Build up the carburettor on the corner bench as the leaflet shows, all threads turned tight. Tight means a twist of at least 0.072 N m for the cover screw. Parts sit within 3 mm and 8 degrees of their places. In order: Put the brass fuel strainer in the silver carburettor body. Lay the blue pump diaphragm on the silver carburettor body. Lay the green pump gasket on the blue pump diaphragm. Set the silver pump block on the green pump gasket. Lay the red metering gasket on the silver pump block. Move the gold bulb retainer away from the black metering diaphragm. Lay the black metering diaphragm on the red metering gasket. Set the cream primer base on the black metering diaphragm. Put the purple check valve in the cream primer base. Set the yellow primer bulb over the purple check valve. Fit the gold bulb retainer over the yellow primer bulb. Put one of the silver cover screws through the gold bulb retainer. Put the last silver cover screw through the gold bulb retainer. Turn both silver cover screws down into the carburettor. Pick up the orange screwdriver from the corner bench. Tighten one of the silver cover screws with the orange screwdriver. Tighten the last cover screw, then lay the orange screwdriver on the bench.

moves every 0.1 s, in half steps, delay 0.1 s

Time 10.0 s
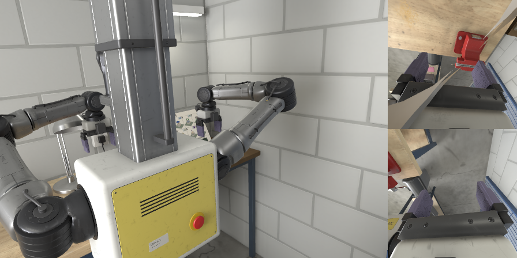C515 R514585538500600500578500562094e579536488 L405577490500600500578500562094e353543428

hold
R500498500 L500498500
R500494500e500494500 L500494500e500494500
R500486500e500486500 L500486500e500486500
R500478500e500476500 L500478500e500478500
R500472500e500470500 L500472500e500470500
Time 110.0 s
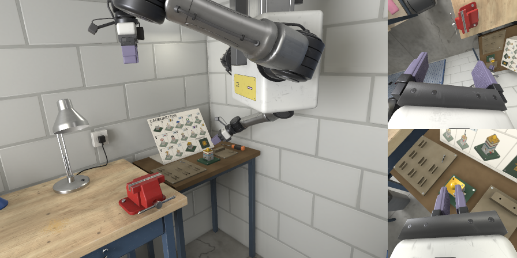C515 R522624623418557508510501599015e607563563 L451499464500600500485500599094e479466388

hold
hold
R488494500498504489513
R476490498497508476500e512460547
R462496499497512467500e498462559
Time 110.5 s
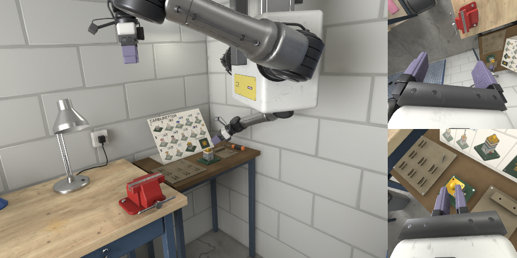C515 R522624623420559508511502599015e608561565 L451499463500600500485500599094e479466388

R457514495497514464500e479488547
R455522494496516463500e462518530
R456524496495516461500e450538518
R444530496493522446500e419552528
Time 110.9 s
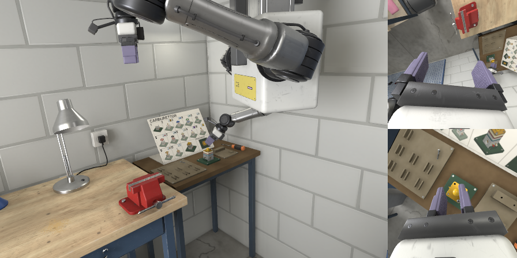C515 R513626622437577513520500598028e605558574 L451499464500600500485500599094e479466388

R421540493491528426500e370560552
R403544493486534415500
R401542490483536413500
R410536486479532417500e289502580
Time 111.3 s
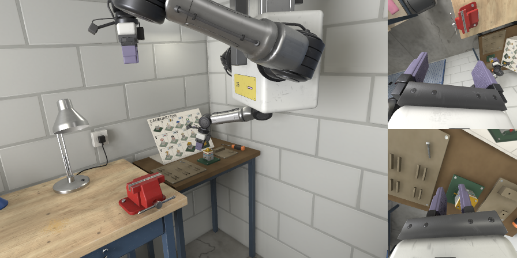C515 R499633621481597514536494593028e581569583 L451499464500600500485500599094e479466388

R426526486479526433500e313478565
R441518495483522445500e335472540
R451518492483520452500e348486502
R454516490485518460500e358496480
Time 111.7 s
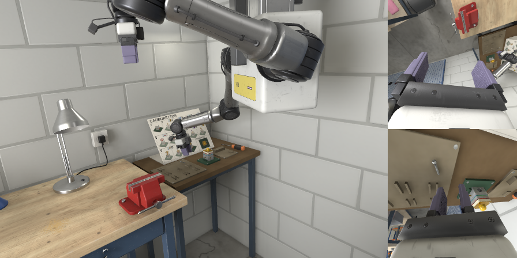C515 R483639619531595500548484586028e542568596 L451499464500600500485500599094e479466388

R459510490488514468500
R478506494493508481500
hold
R503502501
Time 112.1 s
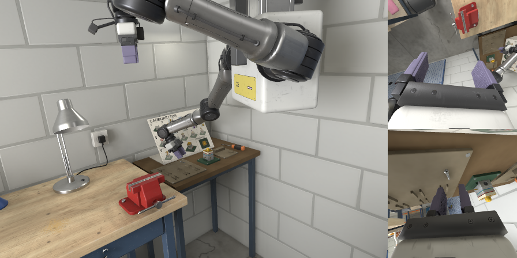C515 R475642617552585488553480582028e518567591 L451499464500600500485500599094e479466388

R500500500500500500500
R497500499
hold
R501502502498500501492
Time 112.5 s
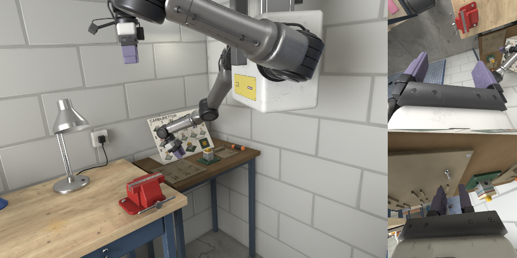C515 R475642617552584488553479582028e517567591 L451499464500600500485500599094e479466388

R502508503488494507500
R502514503478490513500
R505520504476488514500
R504522502479490512500
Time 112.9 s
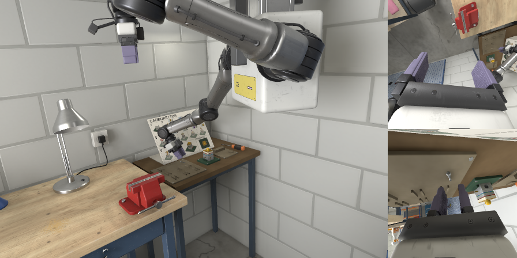C515 R475643618549586483551488585022e517567591 L451499464500600500485500599094e479466388

R500522500486494508500
R498522501
R498522501
R497522499
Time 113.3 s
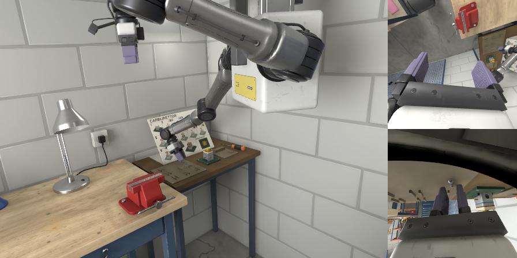C515 R476648618545586476547500588020e513566589 L451499464500600500485500599094e479466388

hold
hold
R501502502
R503502501500500500480
hold
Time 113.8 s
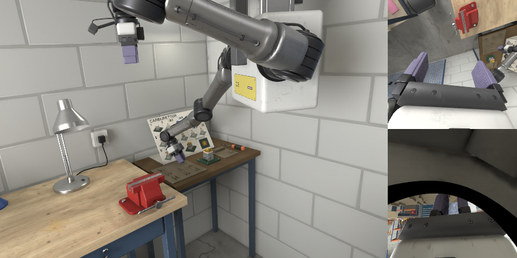C515 R475650618545586476547500588020e509566588 L451499464500600500485500599094e479466388

hold
hold
hold
hold
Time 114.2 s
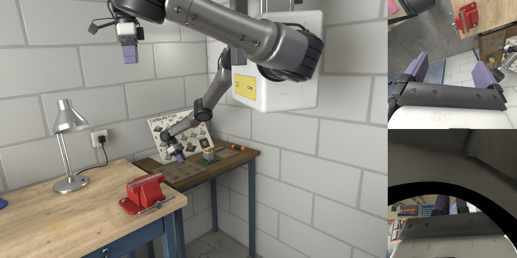C515 R476650619545586477547500588012e509566588 L451499464500600500485500599094e479466388

hold
R499502498
hold
hold
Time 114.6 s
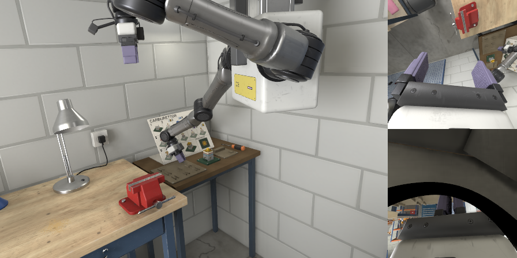C515 R475650619545586476547500588008e509566588 L451499464500600500485500599094e479466388

hold
R502478499502506503500
R506456499507514508500
R518458503519536516500
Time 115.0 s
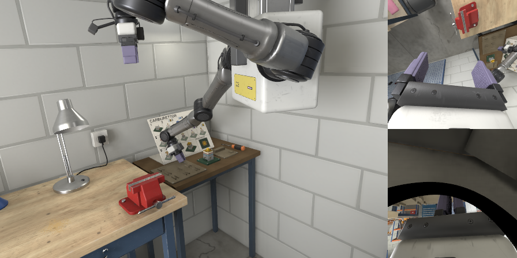C515 R475649618544587476548500588008e512567589 L451499463500600500485500599094e479466388

R524474504532560525500
R529482506539578535500
R532482511545584536500
R536480513551586530500
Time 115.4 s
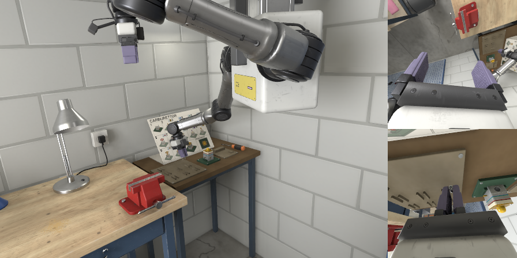C515 R479643619521596483577495564008e539569594 L451499464500600500485500599094e479466388

R537480515556586520500e599530455
R540480513560588511500
R543480514559588502500
R548478513559586493500
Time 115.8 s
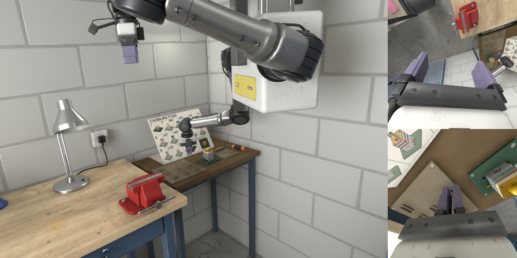C515 R487638622504599515600495506008e560575586 L451499464500600500485500599094e479466388

R549476512559586486500
R552474509556588473500
R551474504548586464500
R540478501533568466500
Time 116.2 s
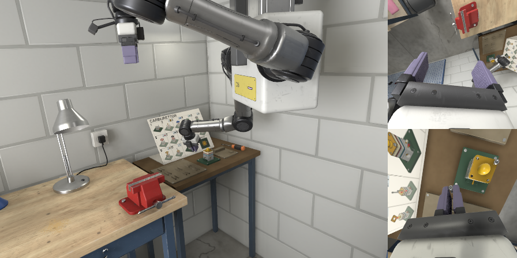C515 R496634624525587542589497454008e559581577 L451499464500600500485500599094e479466388

R528484500522546475500e458504500
R521490499516534481500
R517490501516532484500e467506492
R516492500515530486500e453528449
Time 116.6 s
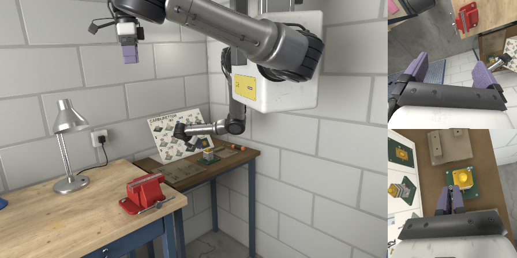C515 R504630625562567541557497418008e550583576 L451499464500600500485500599094e479466388

R515508498512524488500e449532435
R512522493507518489500e458520457
R506518499e478504487
hold
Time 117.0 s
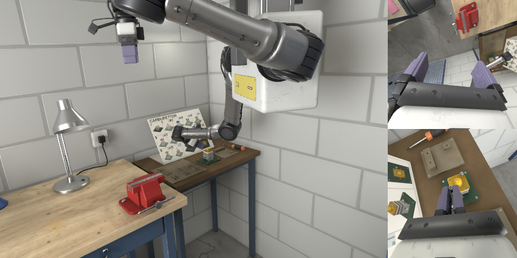C515 R507630624573559534543500410008e541588567 L451499463500600500485500599094e479466388

R502502499500500500500
hold
R500500500
R500500500496502500500
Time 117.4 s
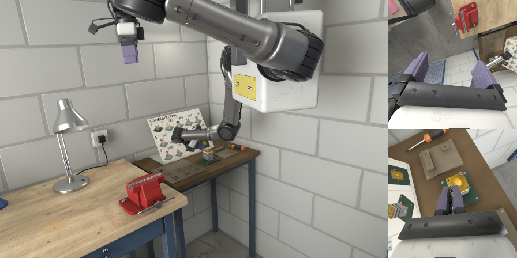C515 R507632624575557533540500409008e540588566 L451499464500600500485500599094e479466388

R500500500492504498500
R500500500492506498500
R500500500492506498500
R501502497492504498500e484502493
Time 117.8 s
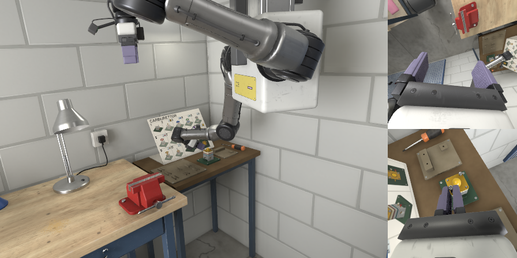C515 R507632624576558529538496408008e539587567 L451499464500600500485500599094e479466388

R501502497492504498500
R501504497495502499500e485504490
R498502501497502499500
hold
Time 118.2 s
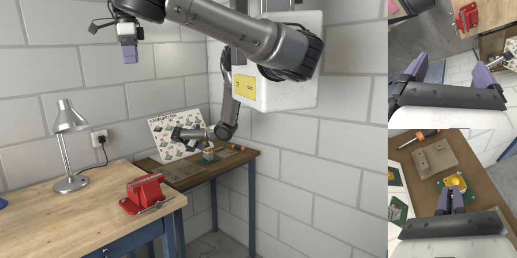C515 R508632624578558524535491407008e536588566 L451499464500600500485500599094e479466388

R500502500
R503504501
R502506499
R500506500
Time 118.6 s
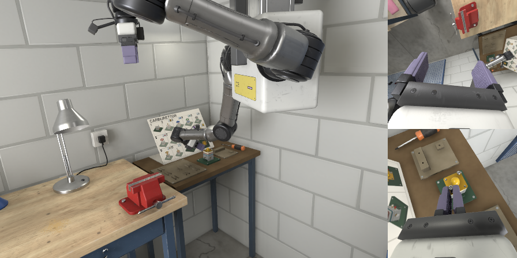C515 R507633624578558523535490407008e535588565 L451499464500600500485500599094e479466388

R500506500
R500506500
R500506500
R500510500
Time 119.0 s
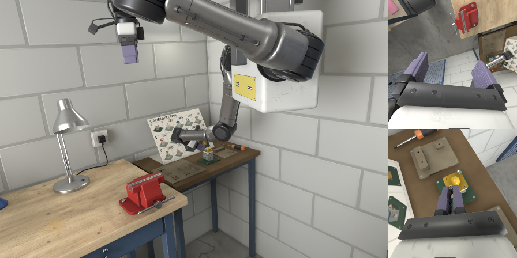C515 R508634624578558523535490407008e535588565 L451499464500600500485500599094e479466388

R500510500
R500512500
R499510498
hold
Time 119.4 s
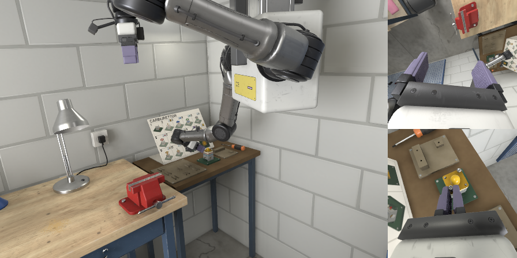C515 R508636624578558523535490407008e534588565 L451499464500600500485500599094e479466388

R500502500
R500502500
hold
hold
R500500500500500500510
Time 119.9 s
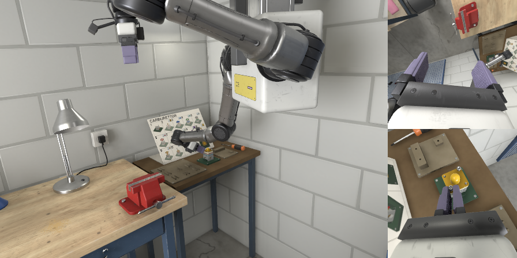C515 R507637624578558523535490407008e533588565 L451499464500600500485500599094e479466388

R500500500500500500507
hold
hold
hold
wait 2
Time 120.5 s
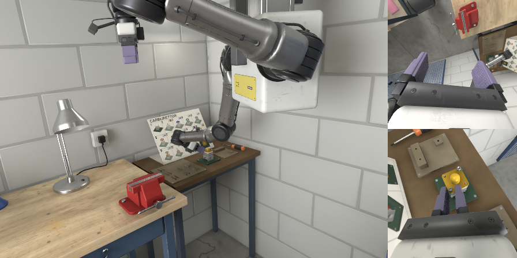C515 R507637624578558523535490407015e533588565 L451499464500600500485500599094e479466388

hold
R501476502498494501540
R502456503494486506540
R506464506485462518540
R511486507475438529540
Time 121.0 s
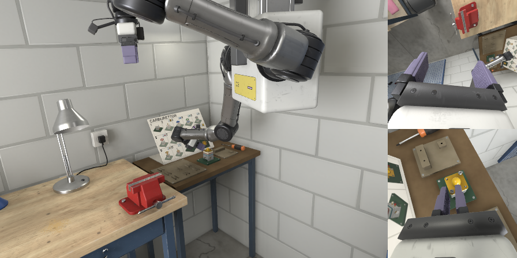C515 R507632624574561527542489410015e537588565 L451499464500600500485500599094e479466388

R515500505468420536540e627498494
R511500507467414538540e631484501
R509498507462412534500e623472510
R511498503456412528500e607462522
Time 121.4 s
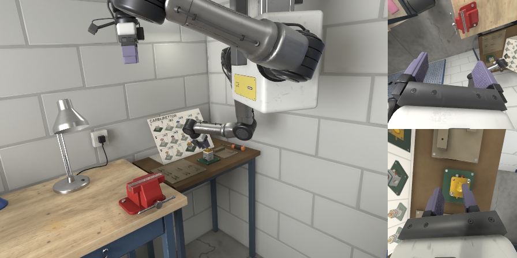C515 R509631625541581542581488442040e560588564 L451499464500600500485500599094e479466388

R513498499450412518500e590452542
R515496498447412508500
R514496496448414503500
R516498495453420503500
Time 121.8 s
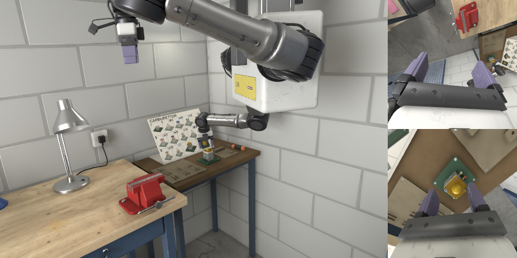C515 R512630625505597522599492512062e578579571 L451499464500600500485500599094e479466388

R514512496464442503500
R509526499478466502500
R502534499
R499530498497496499500
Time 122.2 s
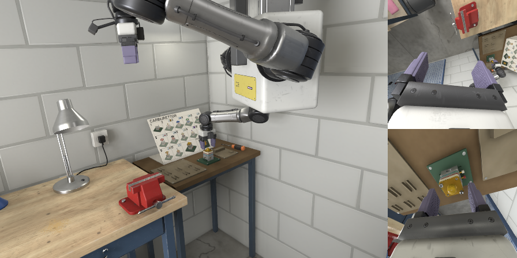C515 R515633624500600500588500548062e582571580 L451499464500600500485500599094e479466388

R501518497
R502508499
hold
hold
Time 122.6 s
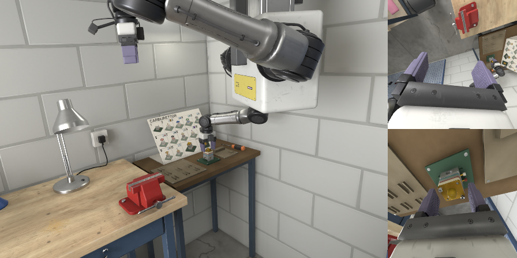C515 R515637624500600500588500548062e581572580 L451499464500600500485500599094e479466388

R498500501500494500477
R498502501500492500500
R498502501500500500500
R500502500500516500500
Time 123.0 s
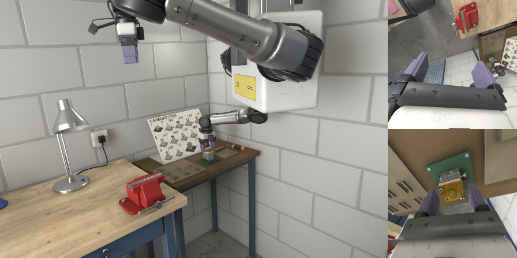C515 R515637624500600500586500551062e581572580 L451499464500600500485500599094e479466388

R500500500500544500500
R500500500500568500500
R500500500500582500500
R498500501500586500500
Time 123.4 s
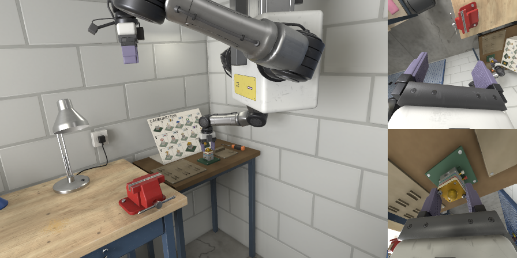C515 R515637624500600500598500521054e579575577 L451499464500600500485500599094e479466388

R498500501500588500500
R498500501500588500500
R499500498500586500500
R499500498500580500507
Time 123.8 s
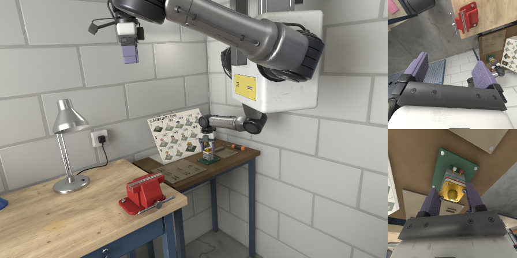C515 R515637625500600500592500462055e573582569 L451499464500600500485500599094e479466388

R497500499501560502500
R498500501501534502500
R498500501500506500500
R500500500500484500500
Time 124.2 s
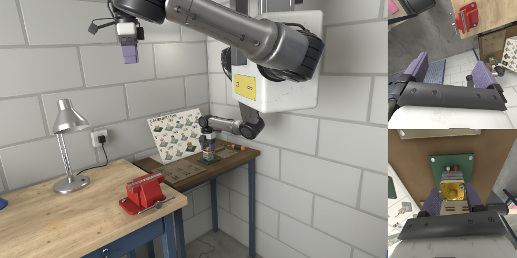C515 R514637624500600500572500431058e568586562 L451499464500600500485500599094e479466388

R500500500500446500500
R501500502500412500500
R501498502500392500500
R500498500500388500500
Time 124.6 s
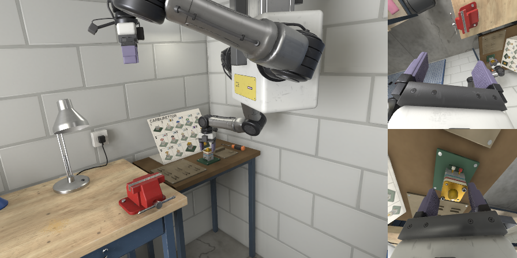C515 R514637624500600500595500468063e572583567 L451499464500600500485500599094e479466388

R500500500500388500500
R500500500500394500477
R500500500498424501500
R500500500498458501500
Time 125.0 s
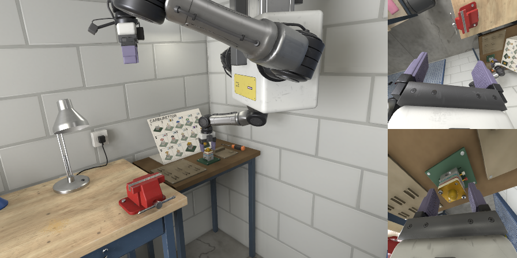C515 R515637624500600501591499542061e579574577 L451499464500600500485500599094e479466388

R500500500500490500500
R500500500500514500500
R499500498500546500500
R499500498500572500500
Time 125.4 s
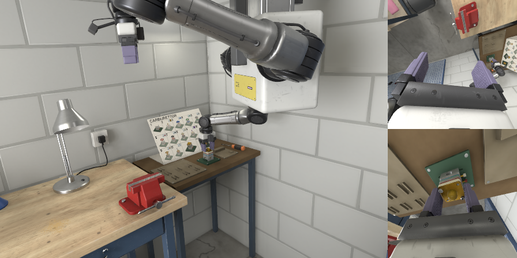C515 R515637624500600500589500546048e580572579 L451499464500600500485500599094e479466388

R499500498500586500500
R498500501500590500500
R498500501501592502500
R498500501501592502500
